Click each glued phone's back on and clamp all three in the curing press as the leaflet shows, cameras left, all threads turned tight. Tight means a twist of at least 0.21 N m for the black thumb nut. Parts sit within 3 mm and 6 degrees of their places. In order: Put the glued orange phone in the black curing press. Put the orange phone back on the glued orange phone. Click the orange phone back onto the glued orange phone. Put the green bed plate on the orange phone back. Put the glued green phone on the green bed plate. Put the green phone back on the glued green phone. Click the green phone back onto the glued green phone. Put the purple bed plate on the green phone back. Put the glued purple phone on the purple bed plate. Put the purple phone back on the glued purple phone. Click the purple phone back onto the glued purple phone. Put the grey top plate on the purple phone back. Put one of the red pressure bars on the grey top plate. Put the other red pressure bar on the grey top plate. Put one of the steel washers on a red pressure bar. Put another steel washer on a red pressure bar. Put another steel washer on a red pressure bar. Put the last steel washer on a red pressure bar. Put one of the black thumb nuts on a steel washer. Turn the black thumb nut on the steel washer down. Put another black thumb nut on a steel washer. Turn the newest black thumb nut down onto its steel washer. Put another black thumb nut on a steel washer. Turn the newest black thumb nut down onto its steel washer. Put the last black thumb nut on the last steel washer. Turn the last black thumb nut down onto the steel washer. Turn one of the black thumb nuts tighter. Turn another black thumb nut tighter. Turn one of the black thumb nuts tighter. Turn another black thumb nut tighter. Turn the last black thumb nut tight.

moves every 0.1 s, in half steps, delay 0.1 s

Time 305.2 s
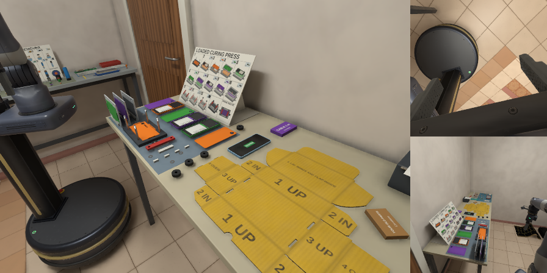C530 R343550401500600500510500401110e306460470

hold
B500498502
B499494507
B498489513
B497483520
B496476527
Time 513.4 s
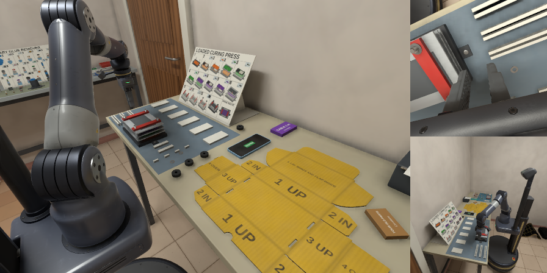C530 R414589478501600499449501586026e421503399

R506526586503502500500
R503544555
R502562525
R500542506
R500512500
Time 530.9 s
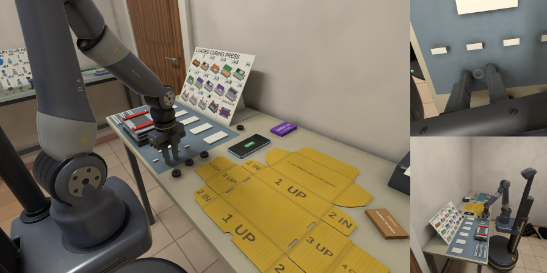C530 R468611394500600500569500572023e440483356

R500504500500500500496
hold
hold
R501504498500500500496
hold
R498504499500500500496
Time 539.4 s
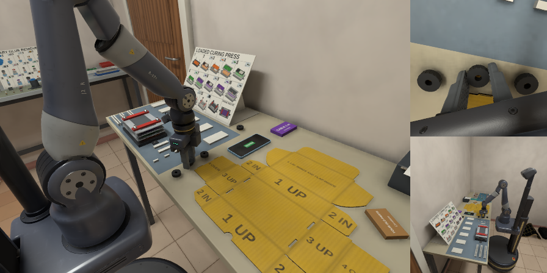C530 R483611389500600500541500591029e446484356

R498504499500500500493
hold
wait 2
R492462506500484500500
R483424514500468500500
R464418527500460500500
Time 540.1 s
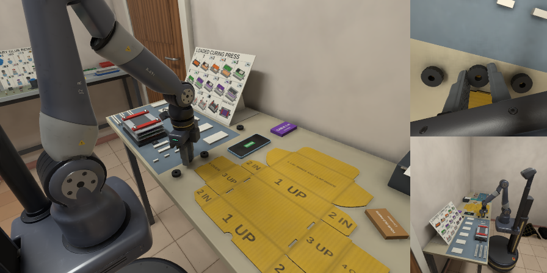C530 R482605390501600500534500594026e444483354

R447434544500458500500
R434456554500460500500
R428474560500464503500
R423484563500466503500
R422488565502466501500
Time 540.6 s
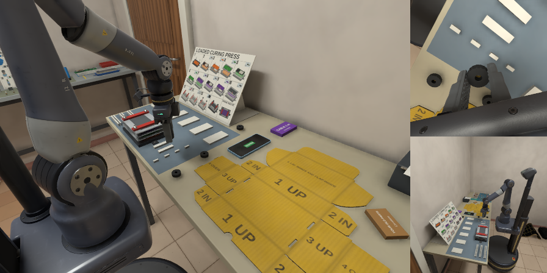C530 R468592401501600500501500600026e432480347

R423488563502466501500
R423488566500468500500
R425488565500468500500
R423490563500468503500
R423488563500466503500
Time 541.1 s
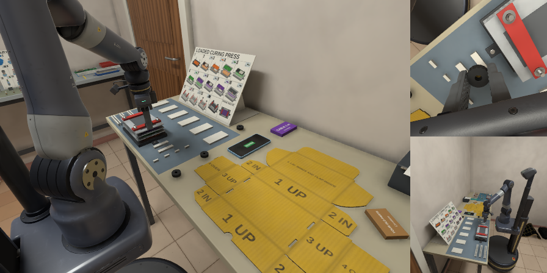C530 R445588421502600500467501594026e430481353

R425488565502466501500
R423488563502468501500
R424490562502468501500
R426490563502466501500
R427492562500468500500
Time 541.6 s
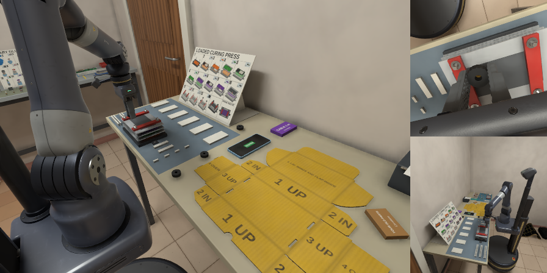C530 R425585439501600500439501579026e426484365

R434506554499472502500
R443518546500476503500
R467516527502486501500
R491504508
hold
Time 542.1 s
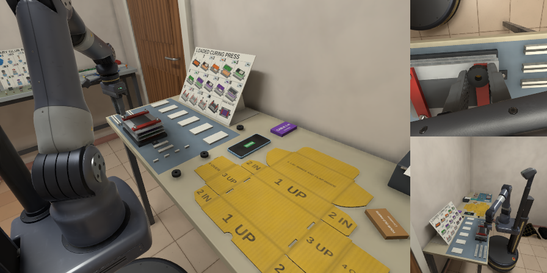C530 R411588451501600500424501565026e421489378

hold
R508506506500488500500
R512514513500476500500
R511514509500468500500
R506510502500464500500
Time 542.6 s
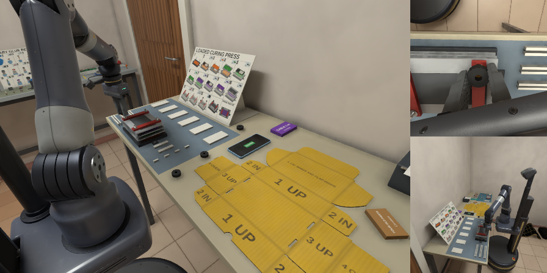C530 R412590453501600500417501556026e421490380

R501508498502464501500
R500508500502464501500
R501508498500464500500
R500508497500466500500
R500504500501478498500
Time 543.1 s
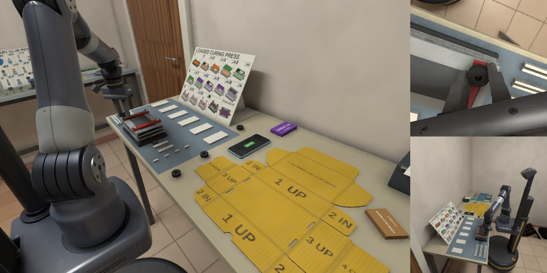C530 R413592453500600500403500525026e421491381

hold
hold
R501502498500548500500
R501500498500596500500
R501500498500614500500
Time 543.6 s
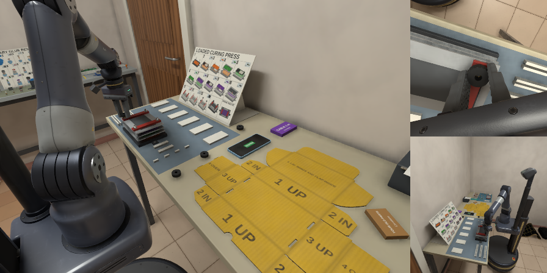C530 R413592453501600500409501542026e421491381

R501500498500616500500
R501500498500618500500
R501500498500618500500
R500500497502618501500
R500500497502620501500
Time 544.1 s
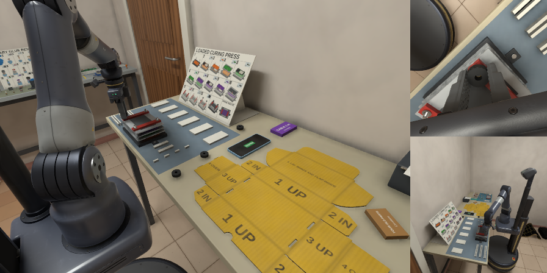C530 R413592453501600500493500600026e421491381

R500500497500618500500
R500500497500614500500
R500500497502616501500
R500500497502618501500
R500500497500618500500
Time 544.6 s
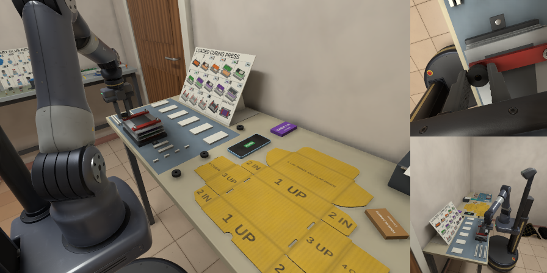C530 R413592453500600500580500561026e421491381

R501500498500616500500
R501500498500616500500
R500500500500614500500
R500500500500616500500
R500500500500616500500
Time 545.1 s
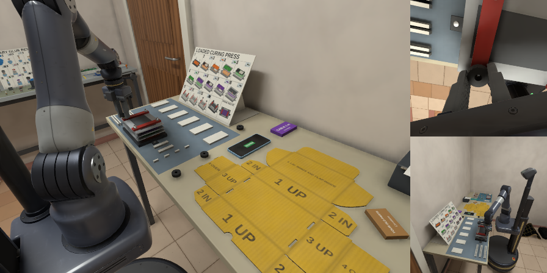C530 R412592453500600500585500448026e421491381

R501500498500614500500
R501500498500614500500
R501500498500616500500
R501500498500616500500
R501500498500616500500
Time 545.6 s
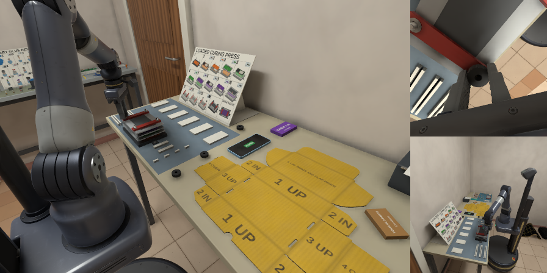C530 R412592453500600501504501400026e421491381

R501500498500616500500
R501500498500614500500
R501500498500606500500
R501500498500566500500
R501500498500526500500
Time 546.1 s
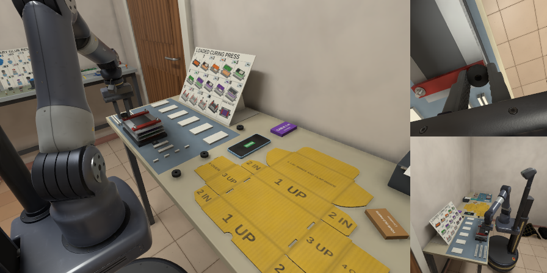C530 R412592453501600500412501453026e421491381

hold
hold
R501500498500498500510
R501500498500498500507
hold
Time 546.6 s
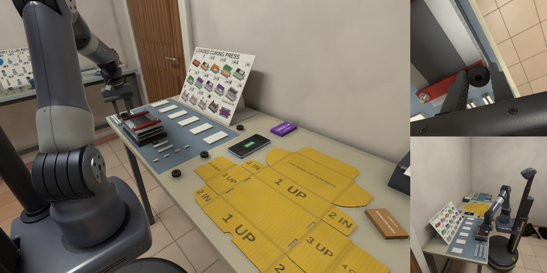C530 R413593453501600500410501457035e421491381

hold
R500498497500492500500
R500498497500452500500
R501498498500410500500
R501496498500388500500
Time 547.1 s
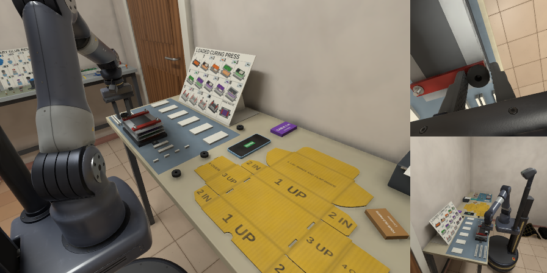C530 R412593453501600500417501444033e421491381

R501496498500384500500
R500496497502384501500
R501496496502384501500
R503496497500384500500
R501496498500382500500
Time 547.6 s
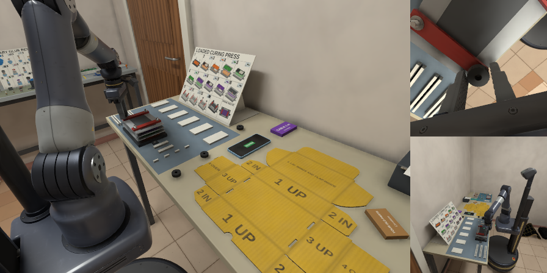C530 R413592453500600501508501400033e421490381

R501498498500384500500
R501498498500386500500
R501498498500384500500
R501498498500382500500
R501498498500384500500
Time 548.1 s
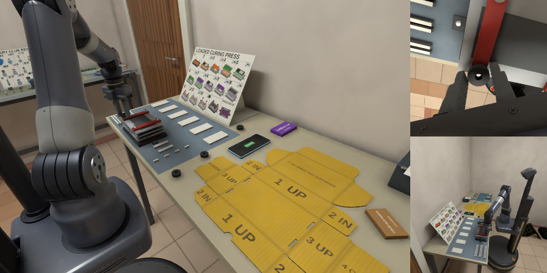C530 R413592453500600500596500472033e421490381

R501498498500386500500
R501500498500382500500
R501500498501384498500
R501498498501386498500
R500498497500386500500
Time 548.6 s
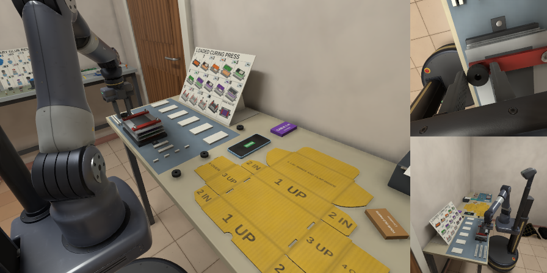C530 R413592453500600500570499572033e421491381

R498498499500384500500
R500500500500386500500
R501500498500384500500
R501498498500382500500
R500498497500384500500
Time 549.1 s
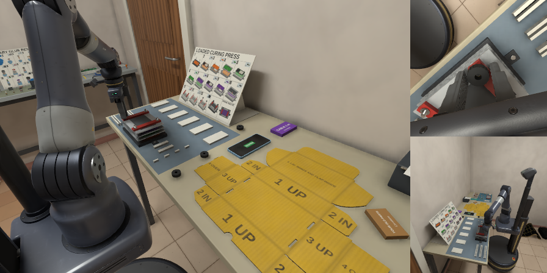C530 R413592453501600500468500595033e421491381

R500498497500386500500
R501498498500384500500
R501498498500392500493
R501500498500432500500
hold
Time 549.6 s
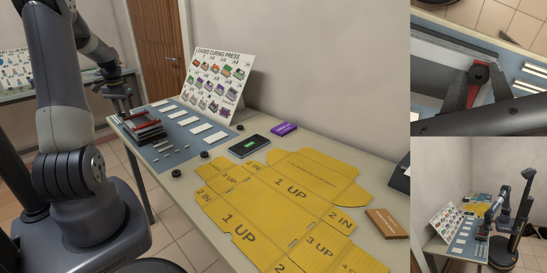C530 R413591453501600500404501529031e421491381

R500500497500496500493
hold
hold
R500500497500510500500
R501500498500550500500
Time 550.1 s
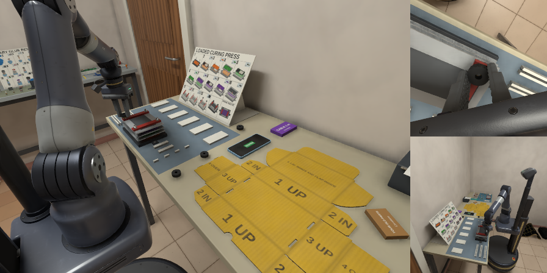C530 R413591453501600500402501518027e421491381

R501500498500592500500
R501500498500610500500
R501500498500616500500
R501500498500616500500
R501500498500616500500
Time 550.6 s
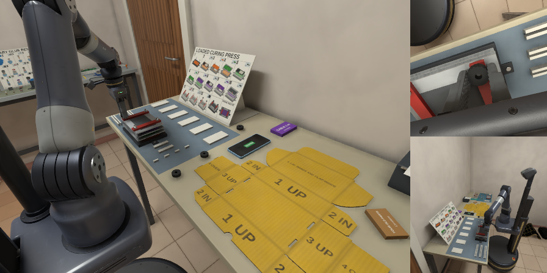C530 R413591453500600500453500588027e421491381

R501500498500614500500
R501500498500616500500
R501500498500616500500
R501500498500614500500
R501500498500618500500
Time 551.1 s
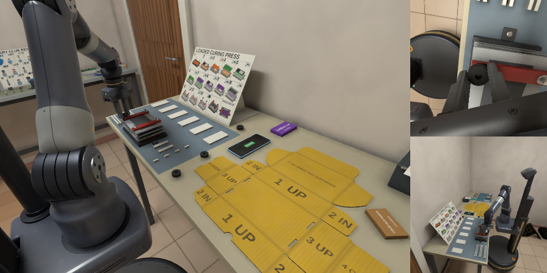C530 R413592453500600500557500583027e421491381

R501500498500616500500
R501500498500616500500
R501500498500616500500
R501500498500616500500
R501500498500614500500
